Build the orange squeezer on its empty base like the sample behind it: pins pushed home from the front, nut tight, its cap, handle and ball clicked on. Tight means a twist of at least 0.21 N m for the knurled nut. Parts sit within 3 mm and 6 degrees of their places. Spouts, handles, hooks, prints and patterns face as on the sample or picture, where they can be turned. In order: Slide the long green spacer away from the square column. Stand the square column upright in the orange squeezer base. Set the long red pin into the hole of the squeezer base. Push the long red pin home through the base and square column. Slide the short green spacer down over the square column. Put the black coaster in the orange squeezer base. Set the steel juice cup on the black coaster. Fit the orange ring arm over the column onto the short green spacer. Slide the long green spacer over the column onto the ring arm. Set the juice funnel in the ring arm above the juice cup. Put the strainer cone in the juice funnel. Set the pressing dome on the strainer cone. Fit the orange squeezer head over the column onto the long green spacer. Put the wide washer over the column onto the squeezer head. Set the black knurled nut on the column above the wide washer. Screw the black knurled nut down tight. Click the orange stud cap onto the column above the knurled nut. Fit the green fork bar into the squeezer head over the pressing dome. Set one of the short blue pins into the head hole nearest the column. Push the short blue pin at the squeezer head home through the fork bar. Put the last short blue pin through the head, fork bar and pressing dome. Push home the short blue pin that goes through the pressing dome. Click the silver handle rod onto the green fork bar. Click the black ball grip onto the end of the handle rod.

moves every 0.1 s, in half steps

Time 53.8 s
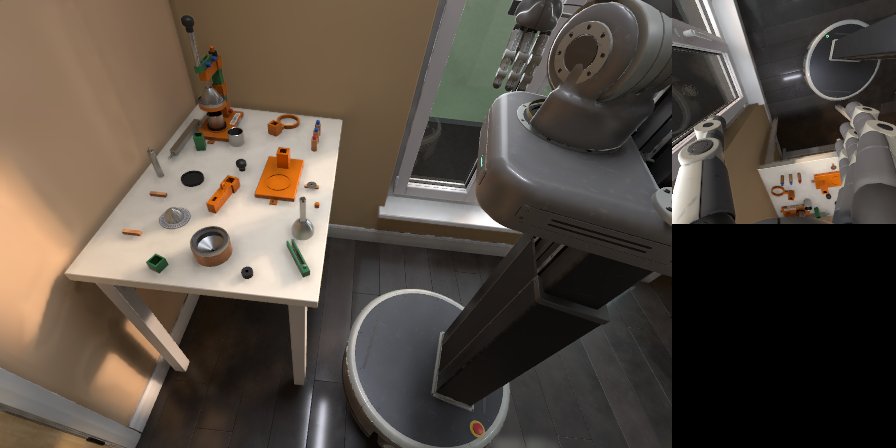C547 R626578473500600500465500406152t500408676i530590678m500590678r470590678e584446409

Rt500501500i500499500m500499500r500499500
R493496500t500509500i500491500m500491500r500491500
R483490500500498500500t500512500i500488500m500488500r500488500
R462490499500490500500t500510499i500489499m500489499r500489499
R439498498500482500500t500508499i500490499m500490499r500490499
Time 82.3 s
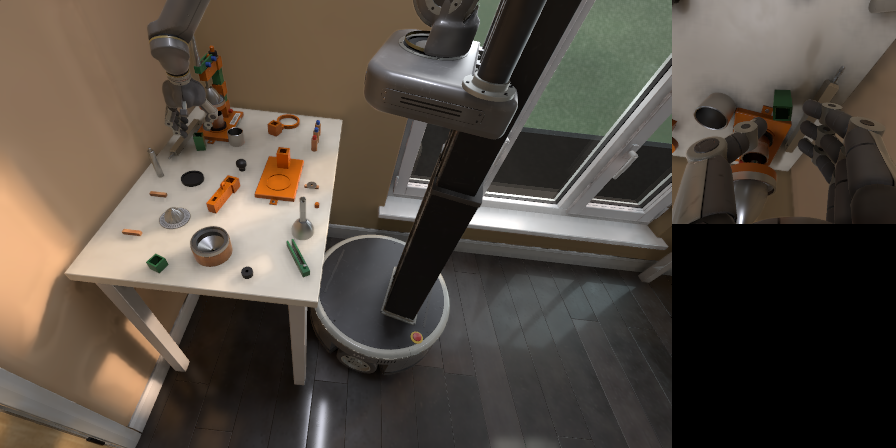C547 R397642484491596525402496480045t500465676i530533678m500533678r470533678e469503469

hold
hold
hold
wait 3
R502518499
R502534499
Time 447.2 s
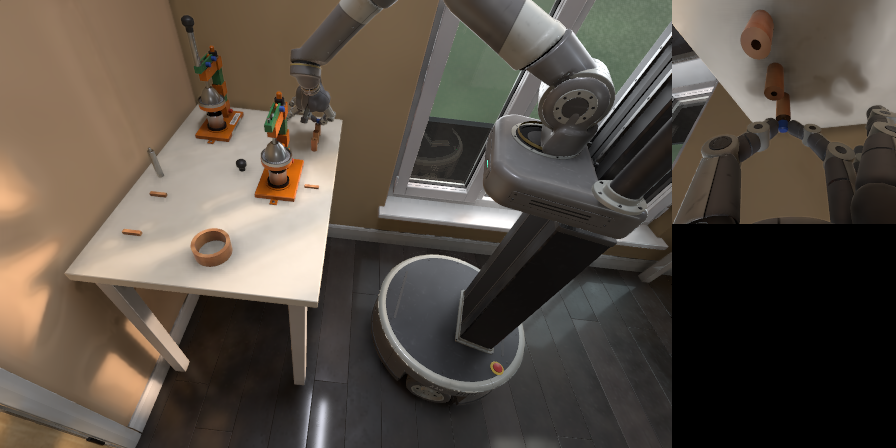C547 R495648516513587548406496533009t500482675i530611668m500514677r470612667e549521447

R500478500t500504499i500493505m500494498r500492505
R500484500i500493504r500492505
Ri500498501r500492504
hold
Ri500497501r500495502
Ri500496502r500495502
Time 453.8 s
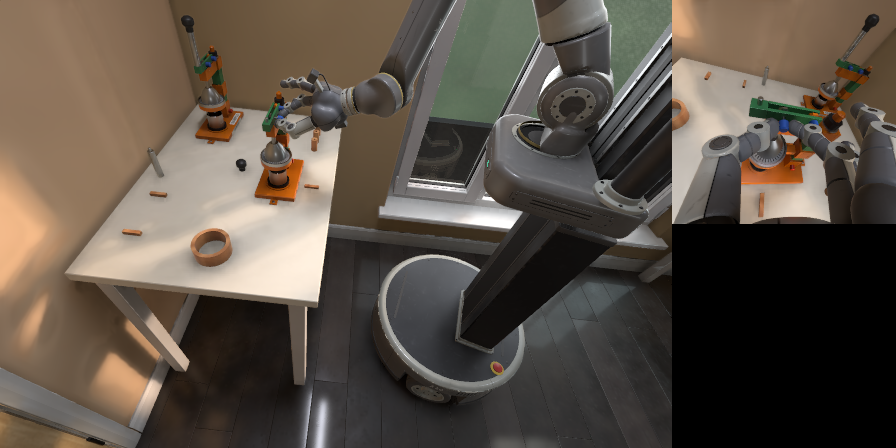C547 R475605439414543527516473595009t500482675i530595676m500515678r470595676e575486435

Rt500507498m500487495
Rt500508497m500485494r500500501
Rt500507498m500488496
Rt500502499m500496498r500499500
R498500501t500499500m500501500r500499500
Rt500497500m500502500r500500499
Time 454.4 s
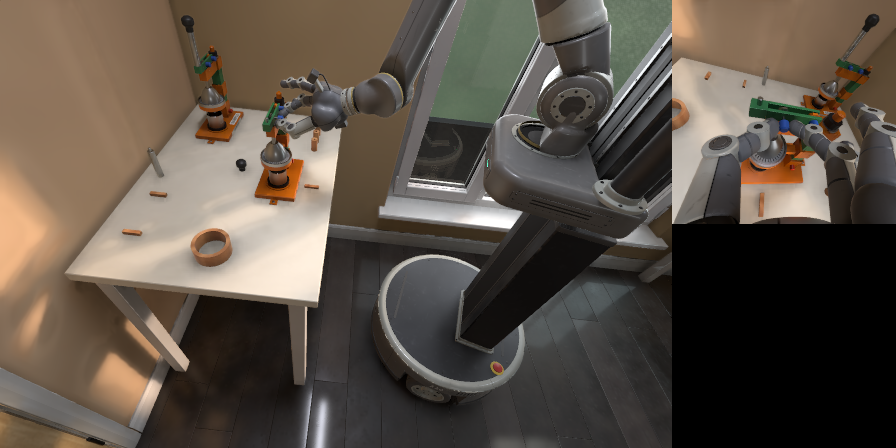C547 R475605439414543527516473595012t500482675i530595676m500517678r470594676e575486435

Rt500496500m500503500
Rt500495500m500503499
Rt500492501i500514493m500505500r500515493
Rt500491502i500517491r500518490
R500502500t500491502i500516490r500521487
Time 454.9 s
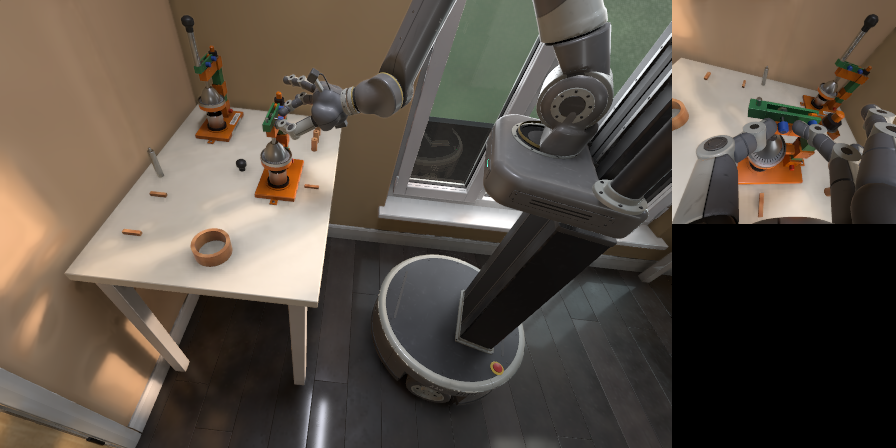C547 R475605439414543527517473595021t500477674i530609669m500522678r470609668e575486435

R509502498t500491502i500516489r500516489
R518502497t500492502i500513491m500501500r500512491
R522500496t500496501i500509493
R524498499t500502500r500503497
R520496510503502500500t500504500i500502498
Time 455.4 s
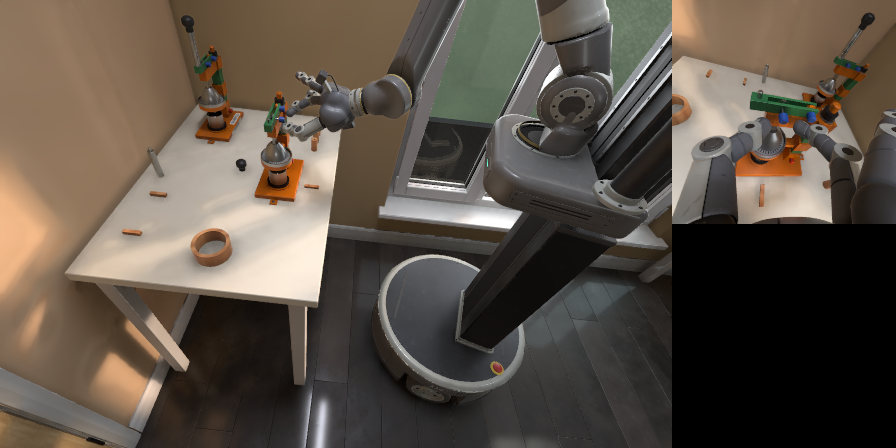C547 R480605438414543528517472595029t500471676i530624658m500523678r470623658e577485434

R515494521503506500500r500501499
R512492526503508500500
R511492524504506502500i500503498
R501494514503504500500t500501500
R492498506i500502498
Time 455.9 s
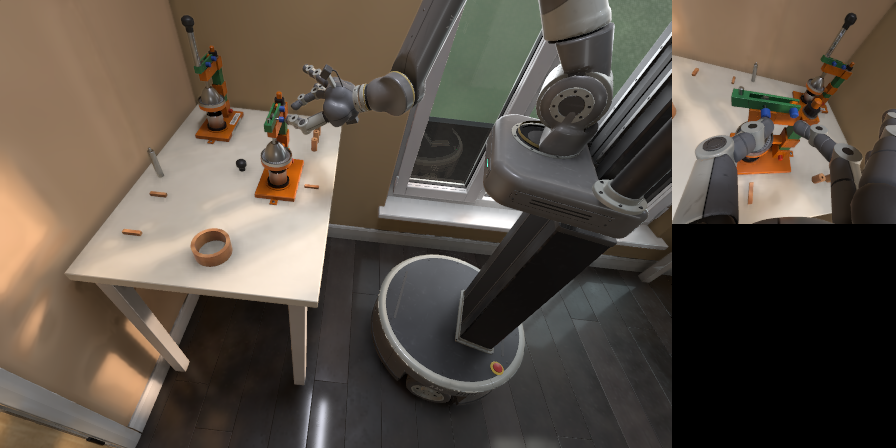C547 R482603444415541533522470593026t500474676i530624657m500523678r470624657e578484434

R487500502
R484500502
R484500502
R484500502
R484500502
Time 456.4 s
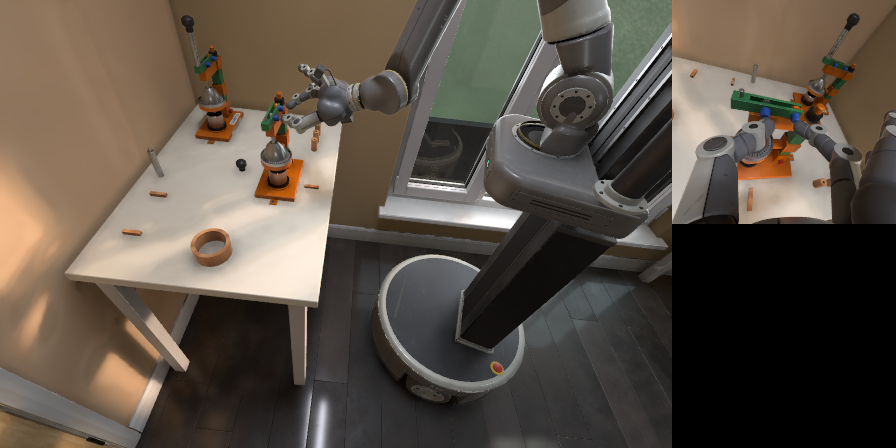C547 R479603444415542533521470593024t500476676i530625656m500523678r470624657e577485434

R485500504
hold
R488498504t500497501
hold
R490498503t500496501
R497498502
R506498501t500495502
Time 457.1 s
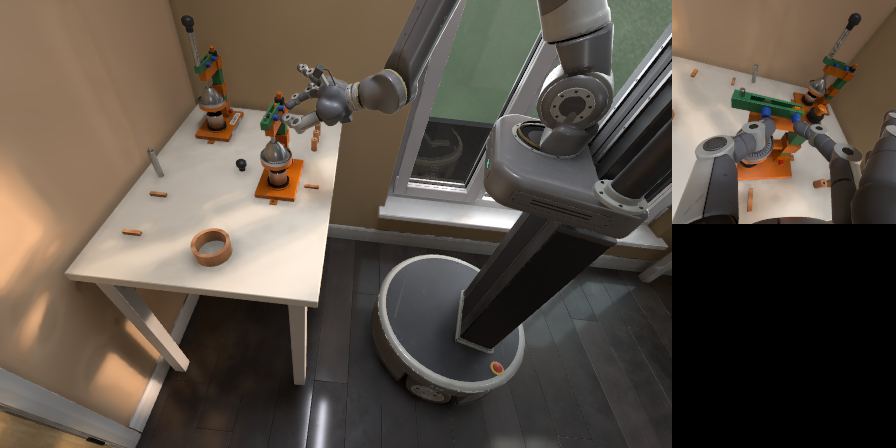C547 R478603444415542533521470593024t500476675i530625656m500523678r470624657e577485434

R517500500
R525500497
R518500497
Rt500501499
Rt500502499
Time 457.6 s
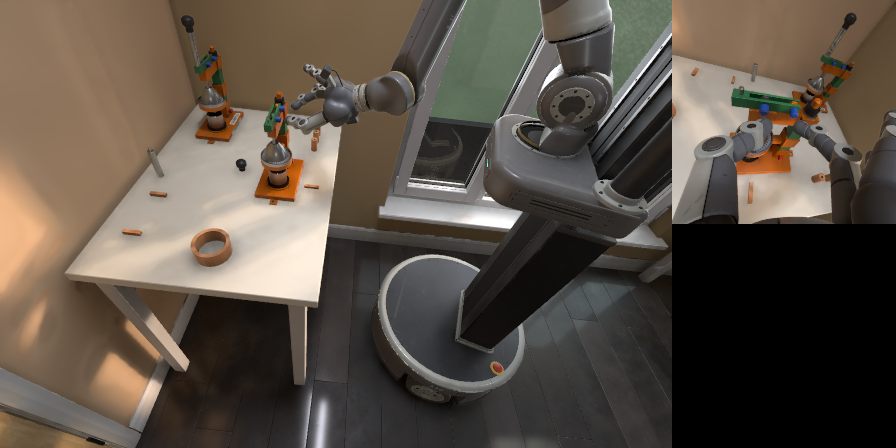C547 R482603444415542533522470593028t500472677i530625656m500523678r470624657e578484434

hold
hold
Rt500501500
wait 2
R523500498t500494500m500507500
R539500496
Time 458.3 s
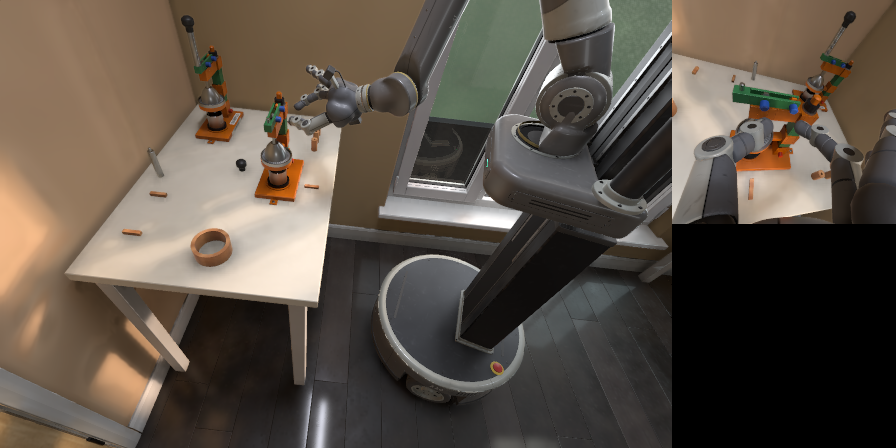C547 R485603443415542533522470593031t500472676i530625656m500526678r470624657e579483433

R525490494
R495480494499498498500
R465468493495494494500
R444458494491492492500
R423454497487494490500
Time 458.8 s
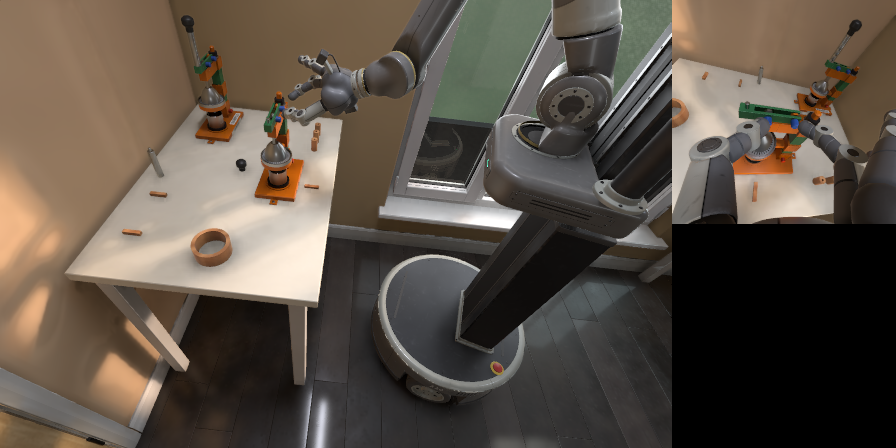C547 R480597442416545529517472595038t500468676i530625656m500530678r470624657e586479430

R409454498483496487500
R403460497484502492500
R400466499485510496500
R397480499487516502500
R394492499489522506500
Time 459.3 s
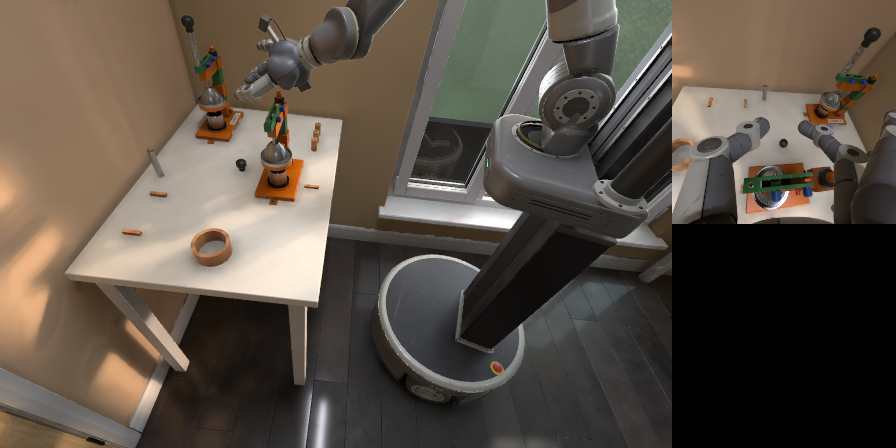C547 R453587442419553526521486597039t500468676i530625656m500530678r470624657e580481426

R397510499492526509500e417550479
R401528494496528511500e409564481
R410548492498530511500
R417564489498528511500
R428578486498526511500
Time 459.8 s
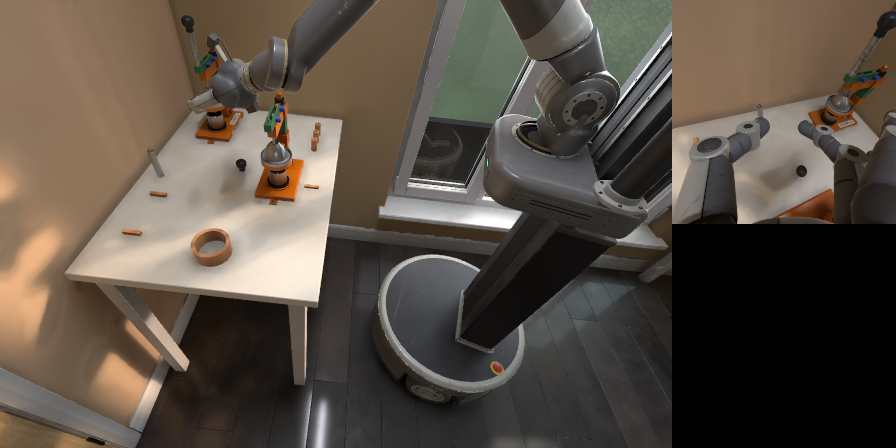C547 R425598440424548544548495588039t500468676i530625656m500530678r470624657e555499420

R438586486501526512500
R444592484503522510500
R447594482503516508500
R452594486502510506500
R455590486501506504500
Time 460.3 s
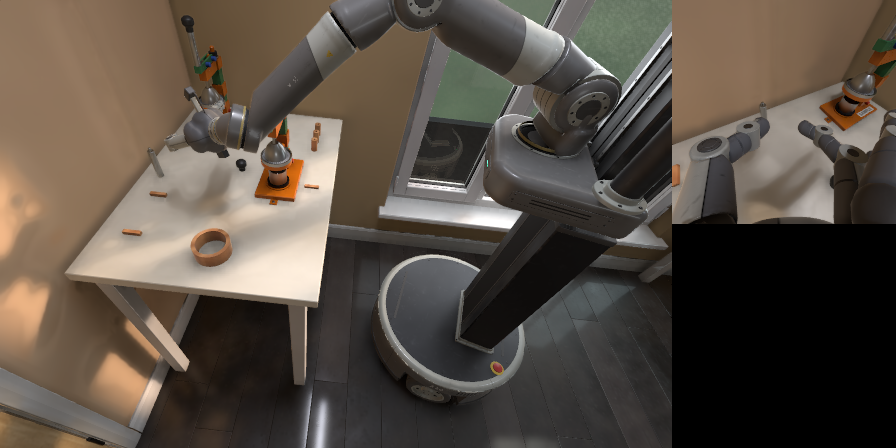C547 R409622436429543556561498579039t500468676i530625656m500530678r470624657e536529412

R462576489
R471558491
R488532497
hold
hold
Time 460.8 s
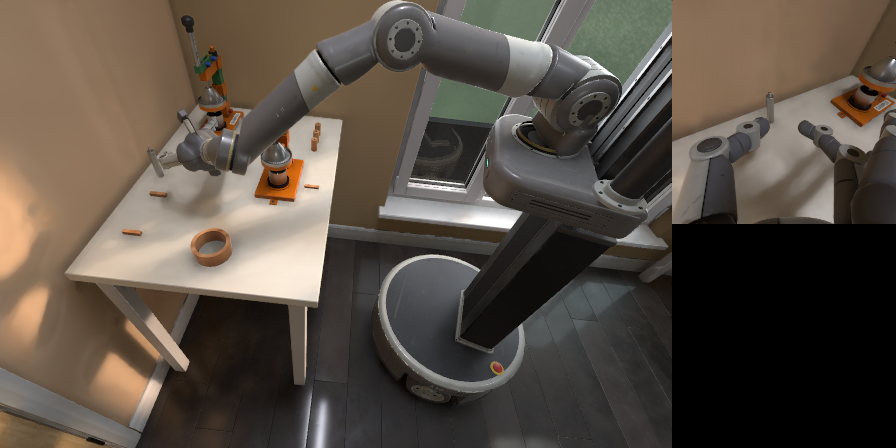C547 R404632434429542557562498579039t500468676i530625656m500530678r470624657e531544409

hold
hold
hold
R501500502 B504500500
B516500500
B532500500
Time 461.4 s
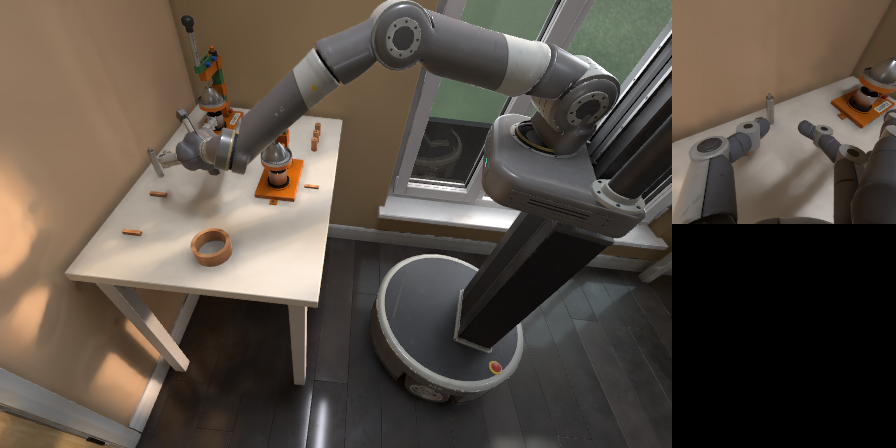C547 R402631435429542556562498579039t500468676i530625656m500530678r470624657e529544410

B544500500
B548500500
B545500500
B535500500
B520500500
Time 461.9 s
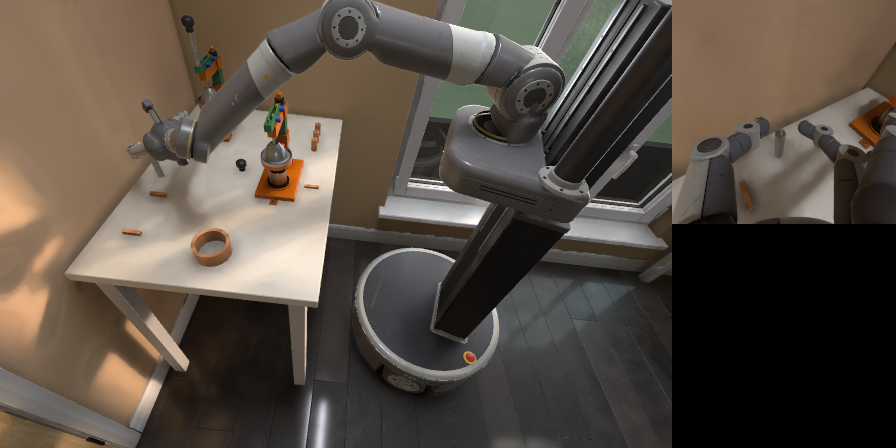C547 R379632444429543556562498579039t500468676i530625656m500530678r470624657e507544419

hold
hold
hold
hold
hold
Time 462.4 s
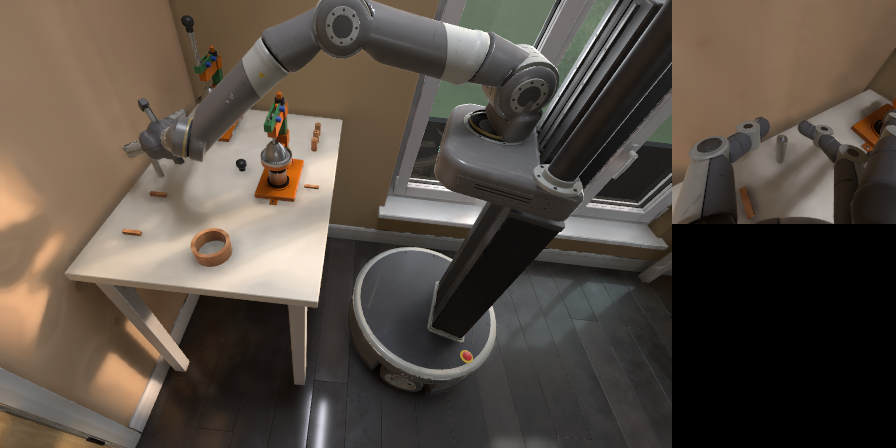C547 R378632445429542556562498579039t500468676i530625656m500530678r470624657e506544419

hold
hold
hold
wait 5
R502518499502500499500
R502536499
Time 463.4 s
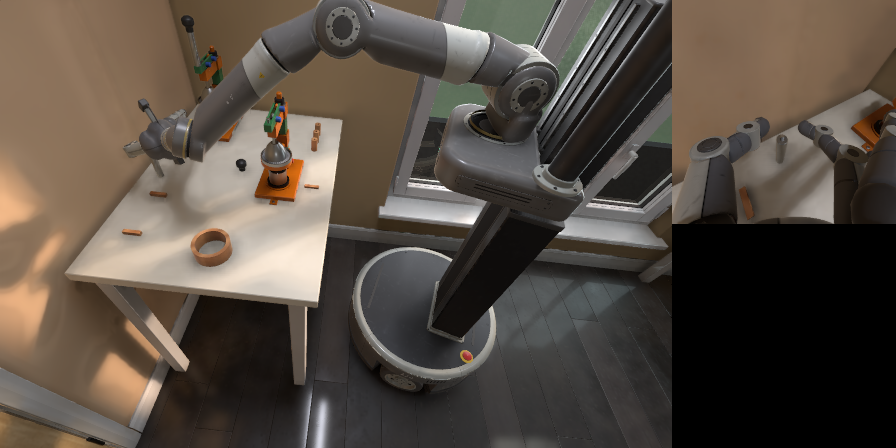C547 R378633445429542557562498579039t500468676i530625656m500530678r470624657e505545419

R500546500
R500542500
R500538500
R500532500
R501524502
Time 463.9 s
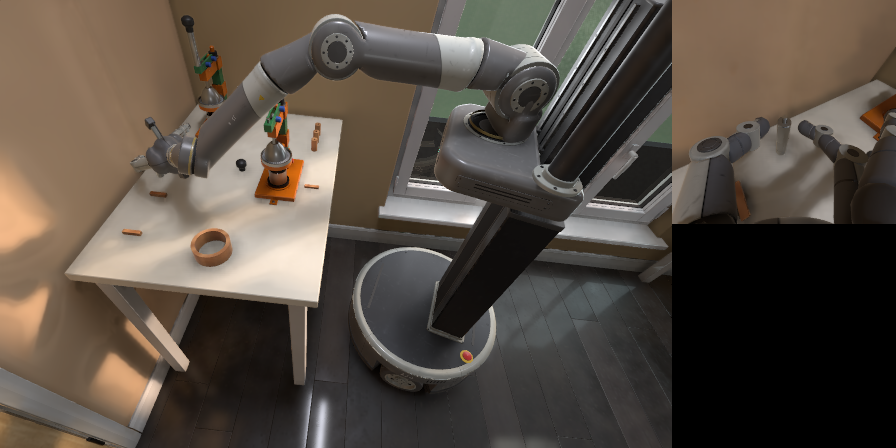C547 R378644444429542557562497579039t500468676i530625656m500530678r470624657e504555418

R503518500
R500508500
hold
hold
hold
Rt500508500m500492500
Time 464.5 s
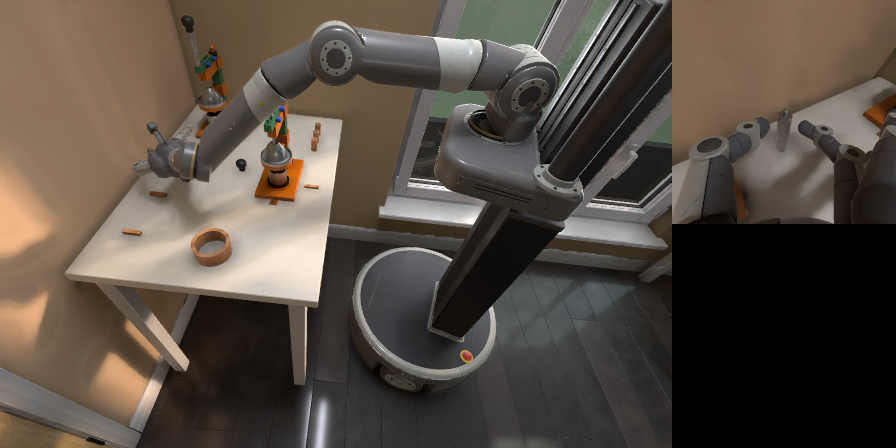C547 R378647444429542557562497579039t500468676i530625656m500530678r470624657e504557418

Rt500512500m500489500
Rt500512500m500489500
Rt500502499i500499501m500498499
Rt500506498i500496504m500491497r500497503
Rt500511496i500493506m500483494r500495505
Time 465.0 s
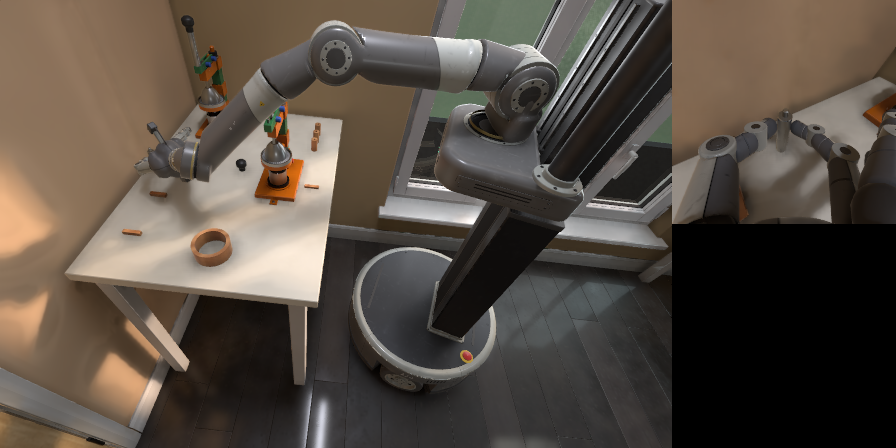C547 R378647444429542557562497579015t500479675i530623659m500517677r470623658e504557418

Rt500515495i500493506m500479492r500492506
Ri500492506r500492506
R500488500i500492506r500492506
R500470500i500492506r500492505
R501444502i500492505r500492505
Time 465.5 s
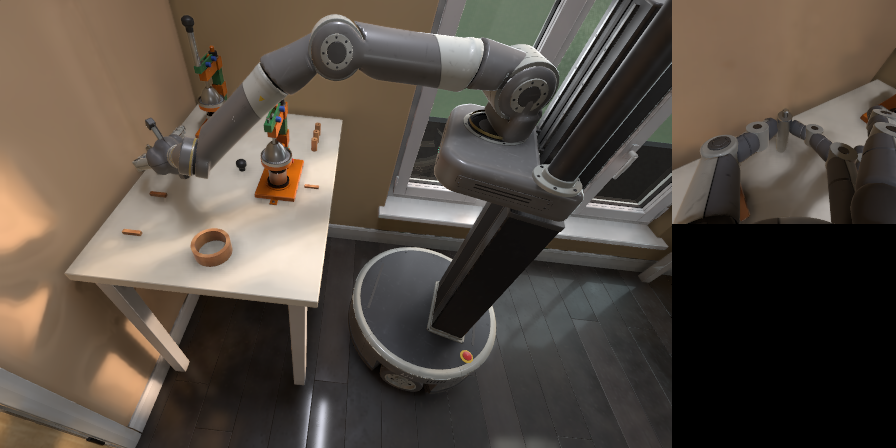C547 R378644444429542557562497579013t500481675i530612667m500516677r470612667e504554418

R503422500i500492505r500492505
R512412499i500493504r500492505
R530414493i500493504r500492505
R550422490502502499500r500491504
R568426487i500495502r500494503
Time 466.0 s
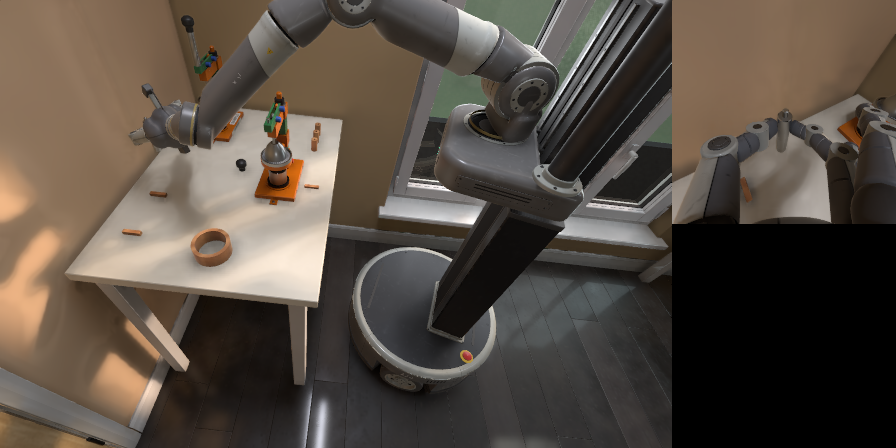C547 R387620443429542557562497579013t500481675i530601674m500516677r470597675e509531419

R581432485r500495502
R587440483i500497501
R590446483503500500500i500496501
R593450484
R595452484502502499500e556426496
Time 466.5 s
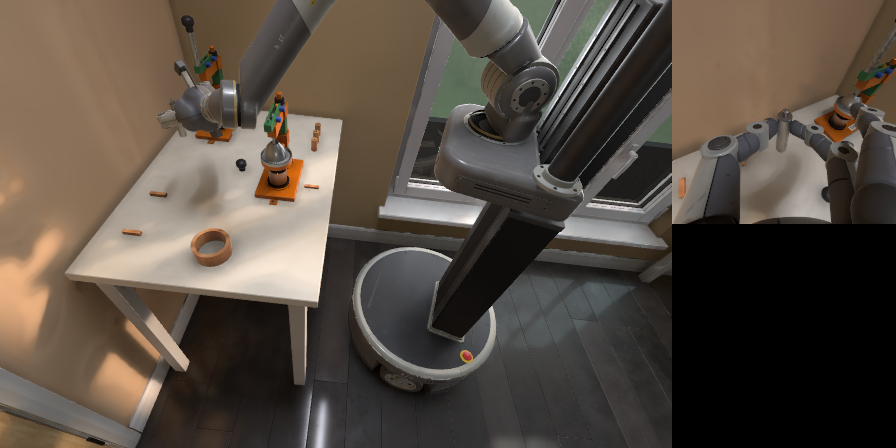C547 R408606439429541557561496579013t500481675i530594676m500516677r470595676e523505417

R595452484
R595452484
R594452483502502499500
R594452483
R594452483502502499500
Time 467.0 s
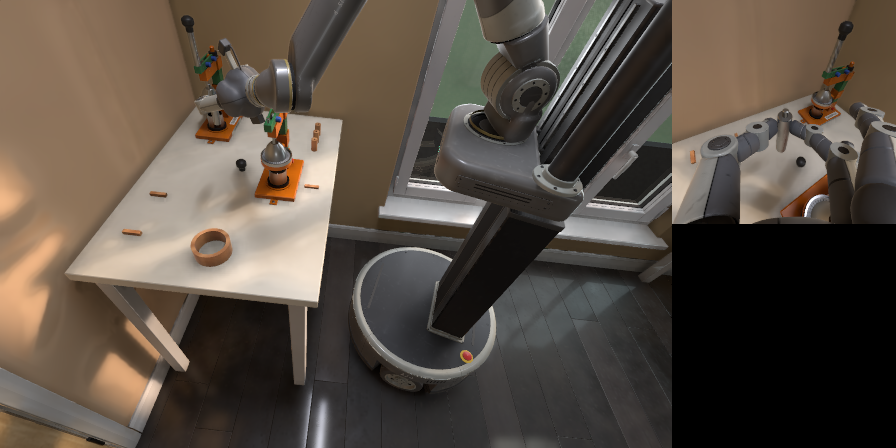C547 R437591433429541558561495579013t500481675i530594676m500516677r470594676e542487415

R595452484
R594452483502502499500
R591454482
R585458484
R572466486
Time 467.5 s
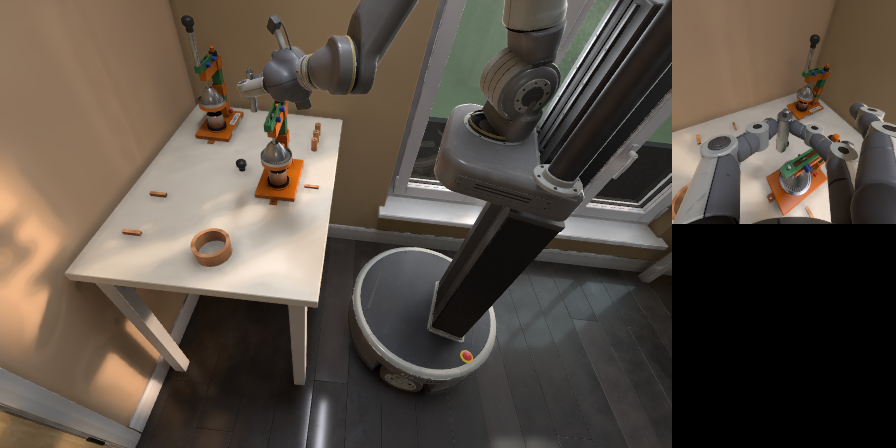C547 R460579429429540558561495579013t500481675i530594676m500516677r470594676e565474413

R554478490
R532498493
R513520498
R502526499503500500500
R498516501
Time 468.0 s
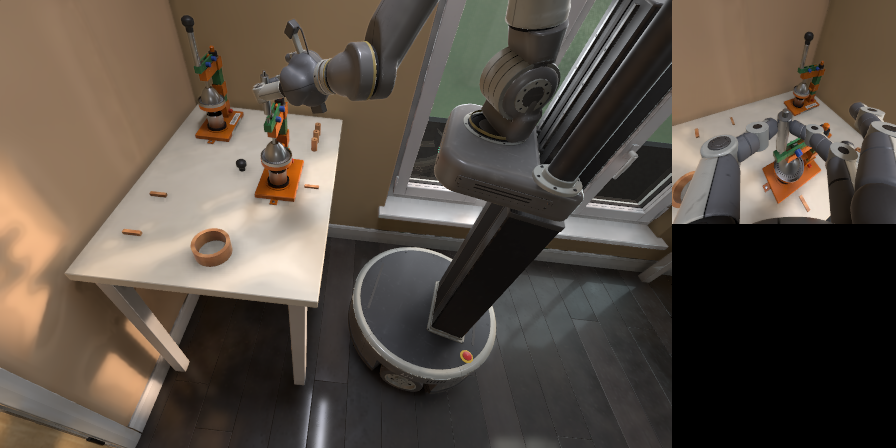C547 R468580428429540559562494579013t500481675i530594676m500516677r470594676e570472412

R500504500
hold
hold
hold
hold
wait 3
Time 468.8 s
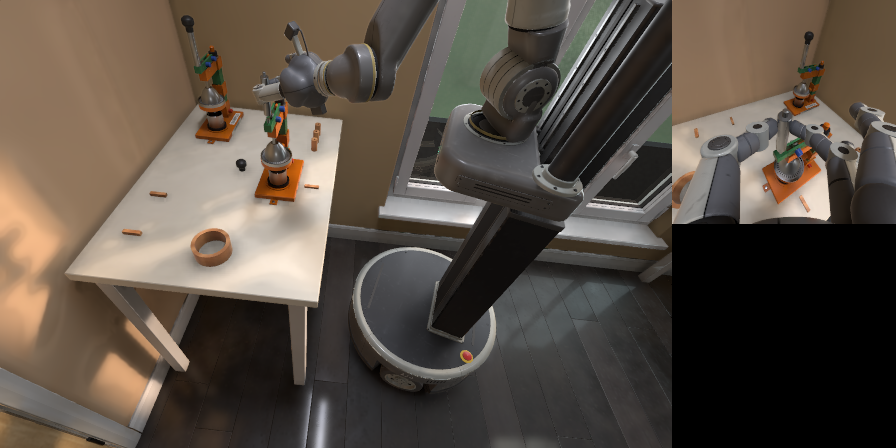C547 R468580428429540559562494578013t500481675i530594676m500516677r470594676e569473412

R500502503497500500500
R498506504496500498500
R498508504
R500508503499500498500
R500508500
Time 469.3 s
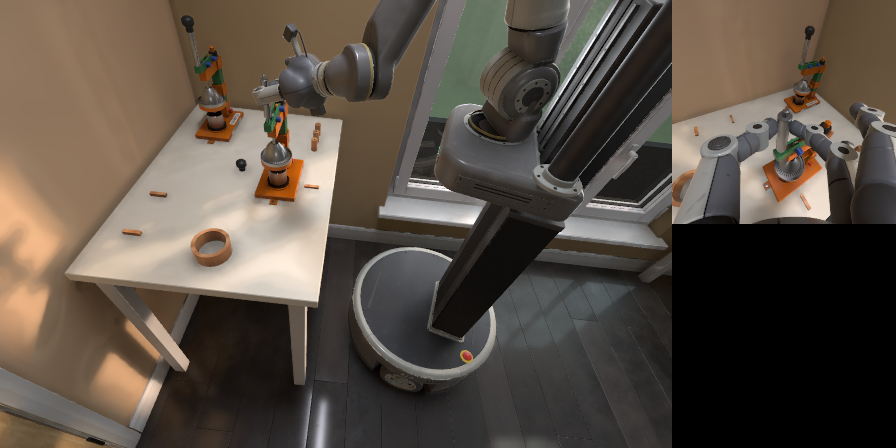C547 R468582429430542558562495578013t500481675i530594676m500516677r470594676e568473412

R500506500
R500510500
R500512500
R500510500
R501506502
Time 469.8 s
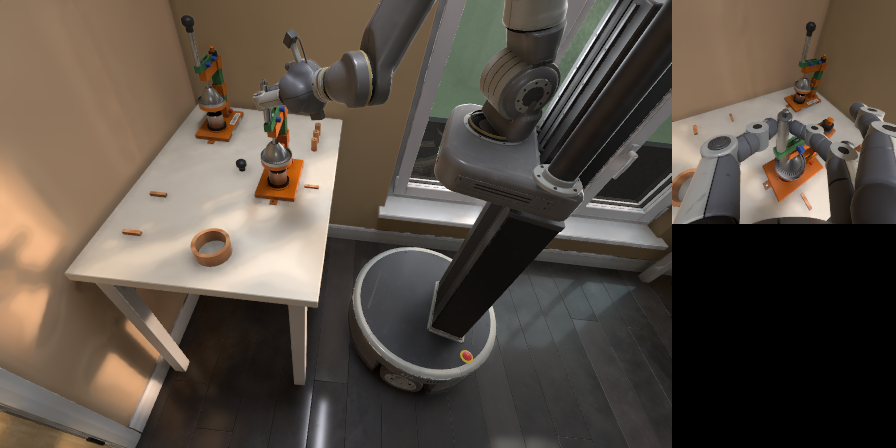C547 R468585428430542558562495579013t500481675i530594676m500516677r470594676e566474412

R501504502
hold
hold
hold
R500500500t500521491i500503499m500470485r500503499
R500504500t500529485m500458475r500502499
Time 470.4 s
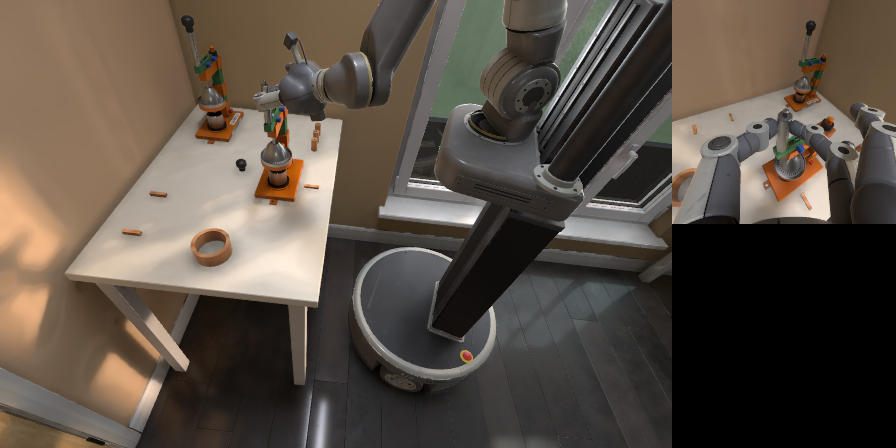C547 R468585429430542558562495578012t500481675i530595675m500516676r470596676e565474412

R500508500t500529485i500501500r500501500
R503510500r500499500
R503514500m500459476
R504518502t500528486i500499501
R504520502
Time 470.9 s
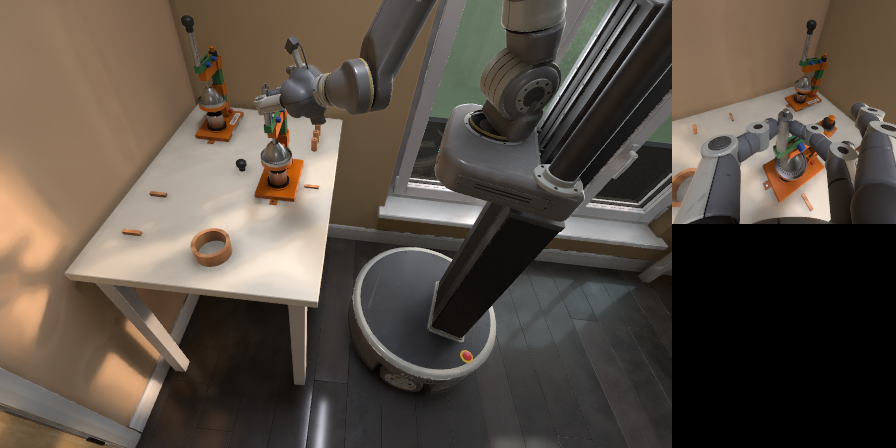C547 R468587428429541558561495579011t500482675i530596676m500516676r470595676e563475411

R505522504
hold
hold
hold
R504504505t500523489i500498501m500465481r500498501
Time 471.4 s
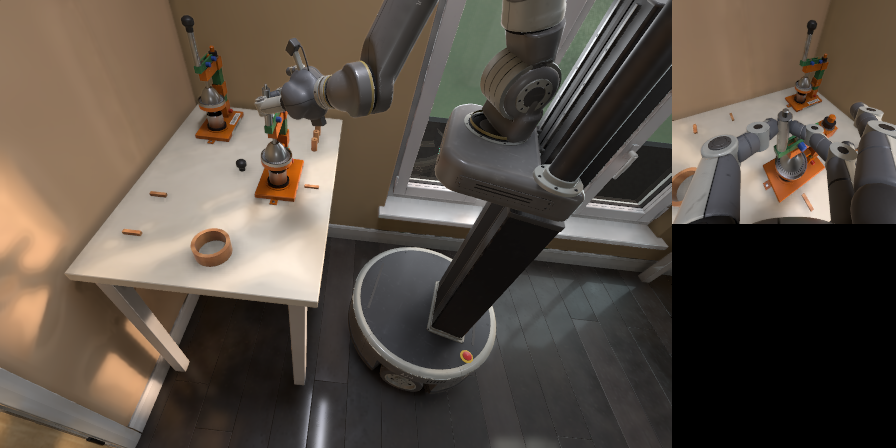C547 R468587428429540558561495579011t500482675i530595676m500516676r470595676e563475411

R504492505t500518492i500497501m500472487r500496502
R501490504t500513495i500496501m500480492r500495502
R500492503t500507498m500488496r500497501
R500492500t500505498i500500499m500491497r500500501
R500492500t500504499i500502499m500493498r500502500
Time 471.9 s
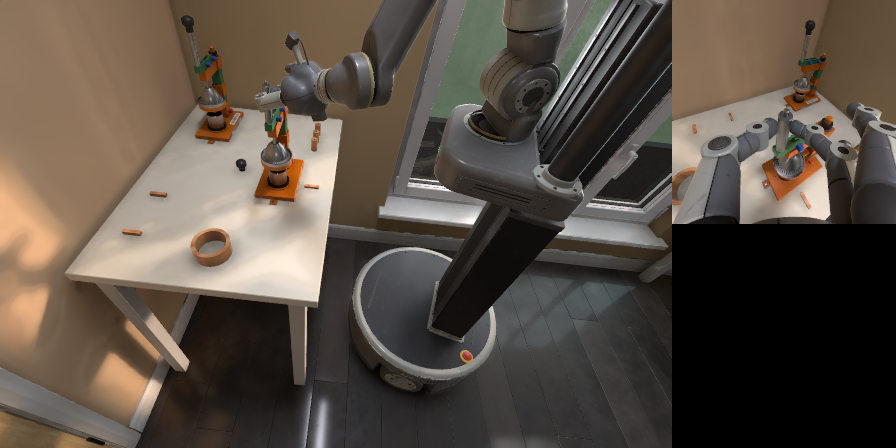C547 R469585429430542558562495578014t500480675i530591677m500517677r470592678e566474412

R502494499t500503499i500505498m500495498r500504498
Ri500508497m500495498r500507497
R500496497t500502499i500510496m500496498r500510495
Ri500511495m500497499r500511494
Rt500501500i500510495r500510494
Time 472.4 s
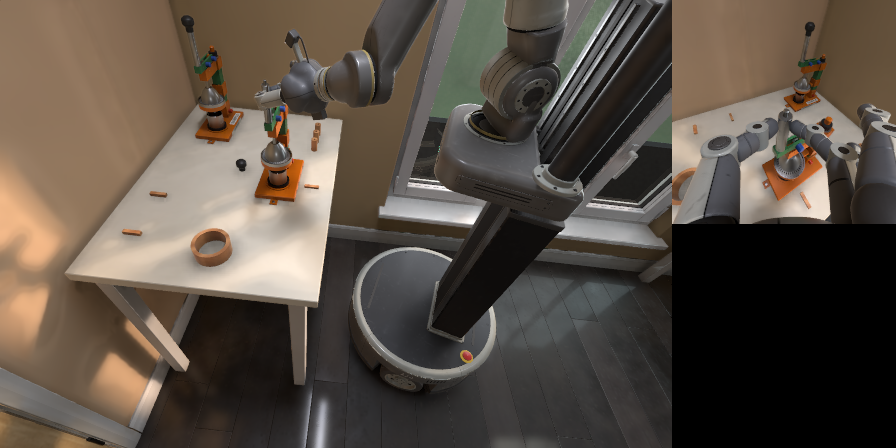C547 R469584428430542558562495578014t500480675i530603673m500518678r470602673e567473412

Ri500508495m500498499r500509495
Ri500507495r500508495
Rt500501500i500506496r500506496
Ri500505496r500504497
R501502502i500504497m500498500r500503498
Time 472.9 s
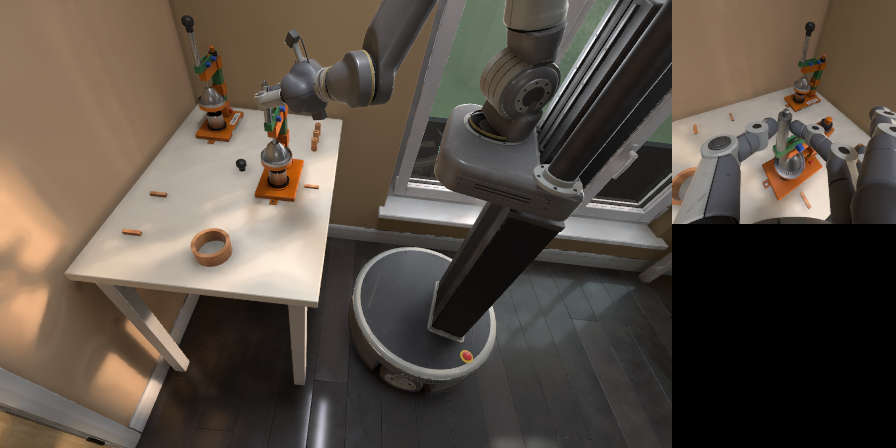C547 R469584428430542558562495579015t500480676i530614665m500518677r470614665e567473412

R501508502r500503498
R501510502
Ri500501499
R500502503i500501499r500501499
hold
Ri500501499
Rt500501500m500499500
Rt500501500i500500501m500499500
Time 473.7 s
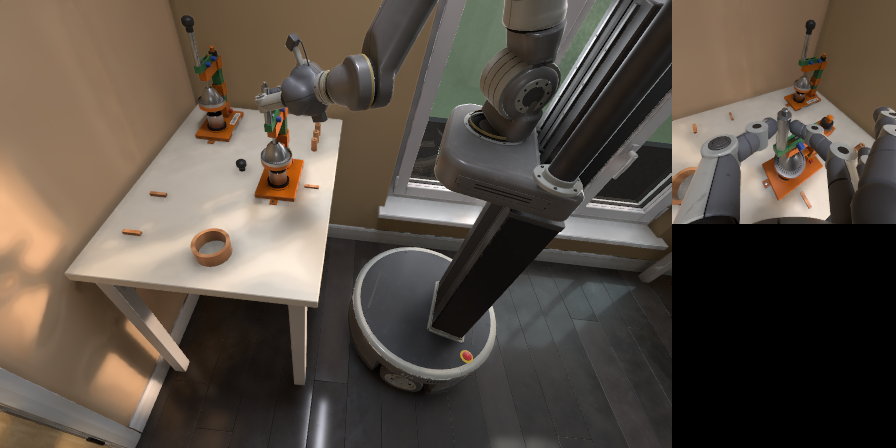C547 R469586428430542558562495579015t500479676i530617663m500517678r470617663e565474412

Rt500499500m500501500r500500501
Rt500497500m500503500
Rt500496500i500501499m500505500
Rt500493500i500504497m500507500r500500499
Rt500485499i500505496m500514500r500504497
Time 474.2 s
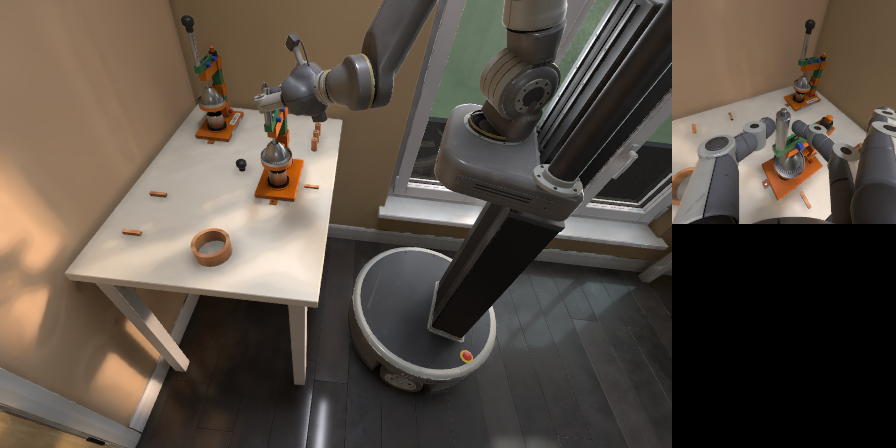C547 R469586429430542558562495578024t500475676i530617663m500522678r470617664e565474412

Rt500485499i500505496m500515500r500506495
Ri500504496r500506495
Rt500495500i500503497
Rr500504496
Ri500502498
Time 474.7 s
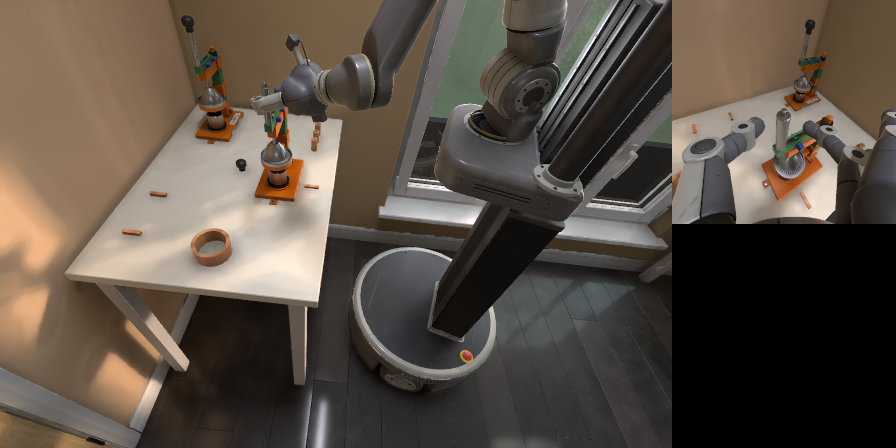C547 R469586429430542558562495578052t500461676i530623658m500536678r470622660e565474412

R500492500
R500472500r500505496
R500456500
R500456503r500503497
R490466510498496497500
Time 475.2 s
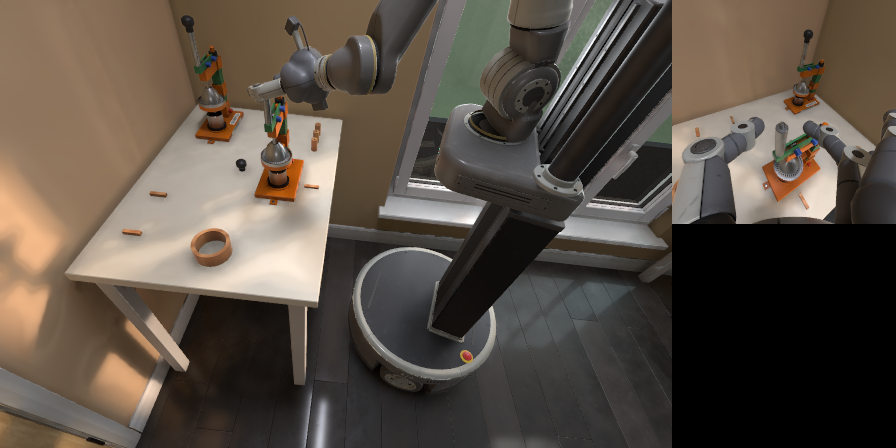C547 R469579429430542558562495579053t500461676i530624657m500537678r470625657e573471413

R475480523494492495500
R463490537491488492500
R451496548488478487500
R443496554485472484500
R442498560486468481500
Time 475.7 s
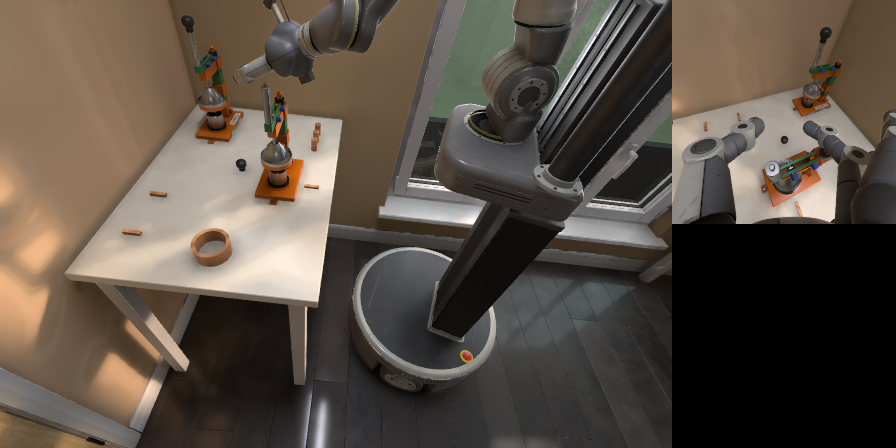C547 R457575439427554542548497587053t500461676i530625657m500537678r470625656e578470418

R441504561489464478500
R444510556493466480500
R459516543494472485500
R470522530496476488500e460512500
R472524526499478488500e453516487
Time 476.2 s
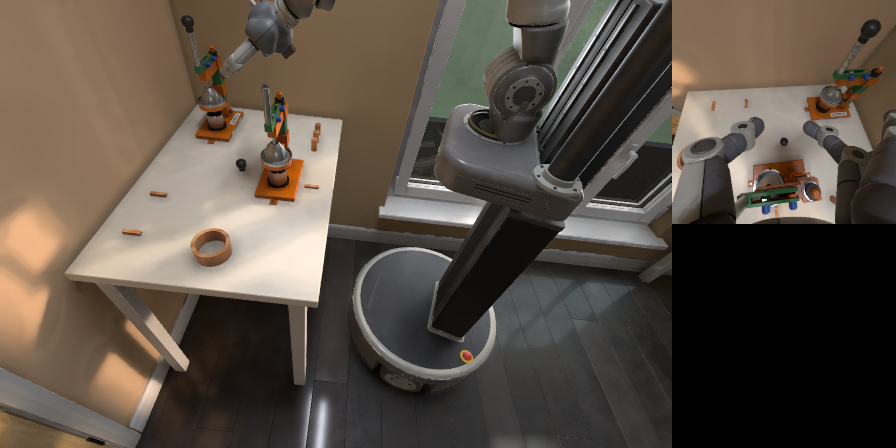C547 R445579452429568518522497598053t500461676i530625657m500537678r470625656e570472423

R468538524500474483500e439522495
R465564531502464476500e418536513
R471590531506456468500
R478602521509452466500
R487604510511454464500
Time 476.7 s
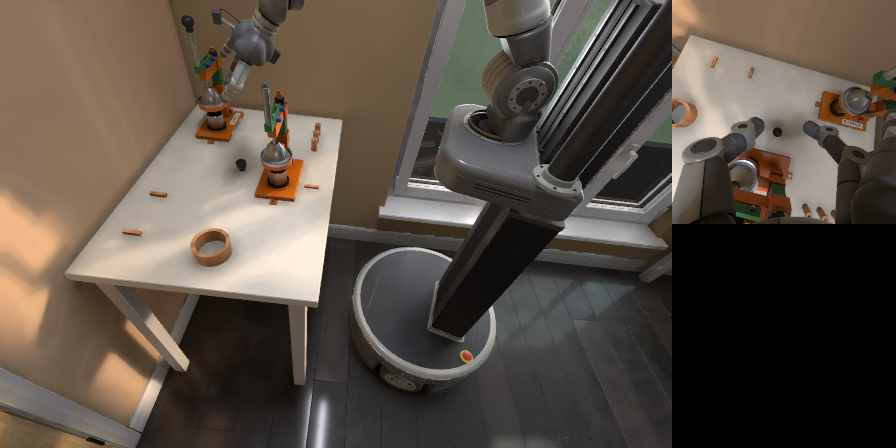C547 R437599458445584498484492598053t500461676i530625657m500537678r470625656e547483425

R494604505514456462500
R496602501517458460500
R493602498518462457500
R495602496519466459500
R496604498519472461500
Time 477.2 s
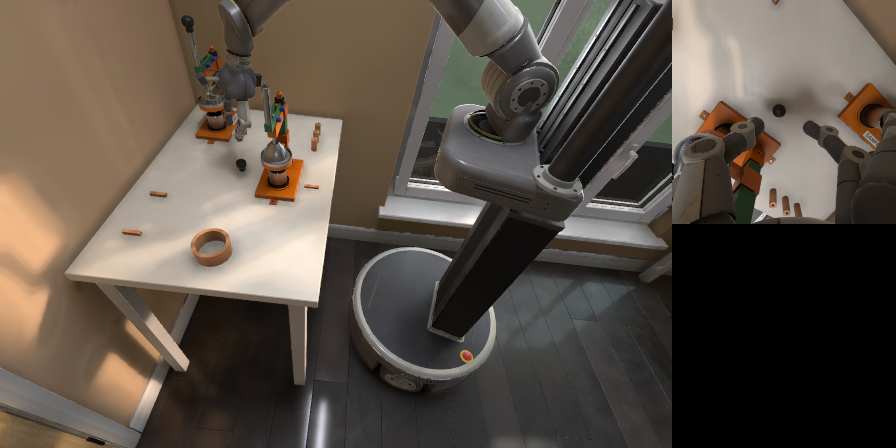C547 R436628459483599497445493583053t500461676i530625657m500537678r470625656e522507424

R496596498513480470500
R497578500506490485500
R502552499
R502522499
hold
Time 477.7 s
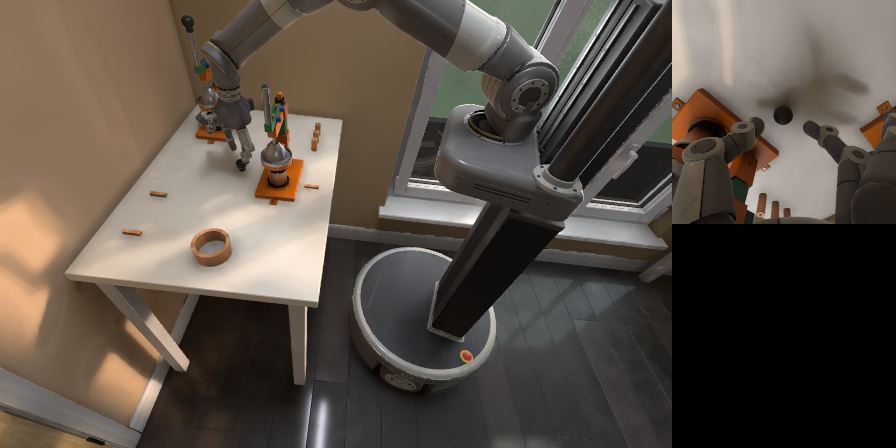C547 R436646458498600502436497577053t500461676i530625657m500537678r470625656e513523422

hold
hold
hold
R500500500
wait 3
R500518500502500499500
R501534502
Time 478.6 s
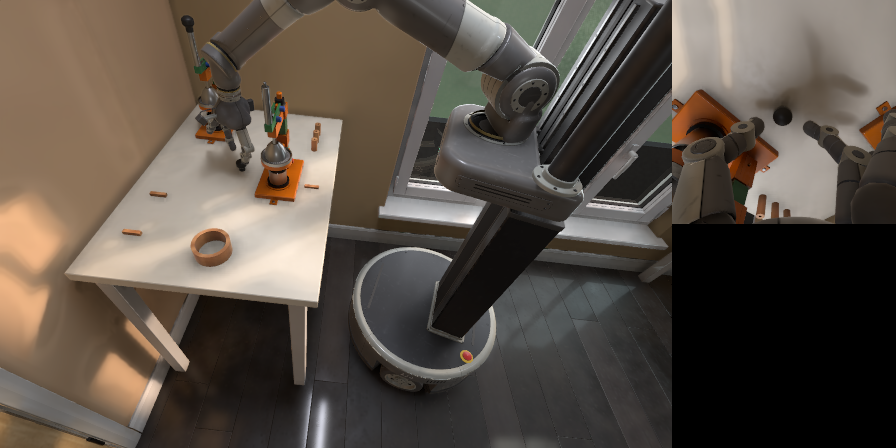C547 R436648458498600503436496577053t500461676i530625657m500537678r470625656e512524422

R500540500
R501532502501500502500
R501524502
R500518500
R500510500
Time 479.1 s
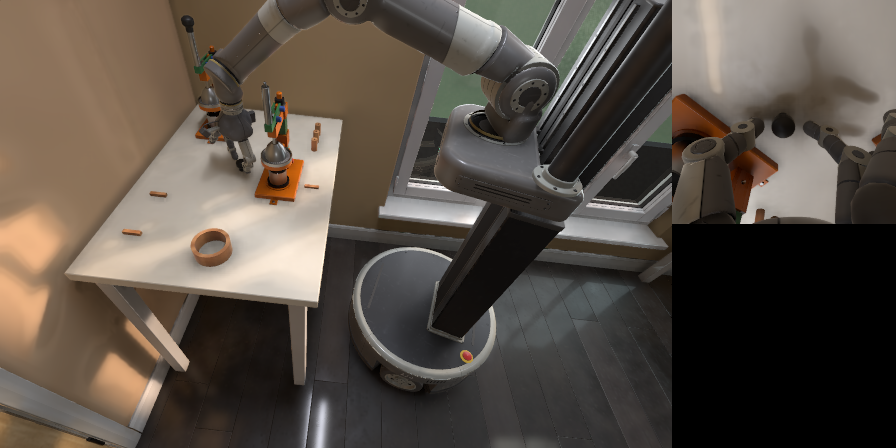C547 R436656459497600503436496577053t500461676i530625657m500537678r470625656e510529422

hold
hold
hold
Rt500504500m500496500
Rt500512500m500488500
Rt500512500
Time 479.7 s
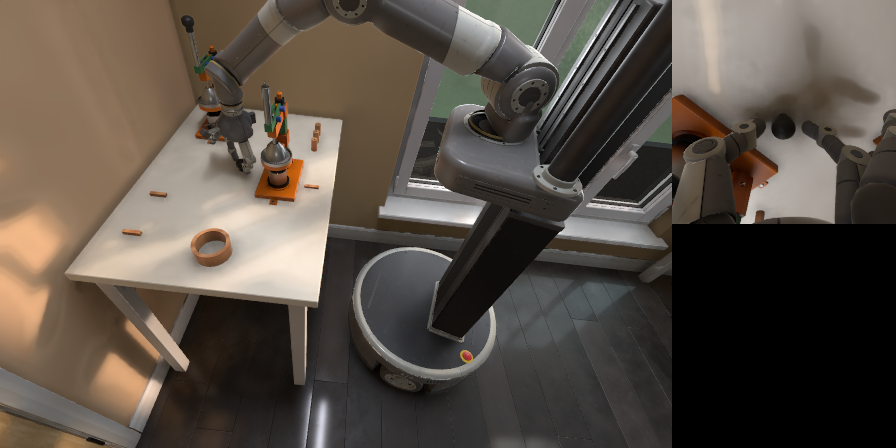C547 R436656459497600504436496577045t500465676i530625657m500533678r470625656e510529422

Rt500512500m500488500
Rt500502499i500500501m500497499r500499501
Rt500506498i500496504m500491497r500495504
Rt500510496i500493506m500484494r500493506
Rt500513496i500490508m500481493r500493506
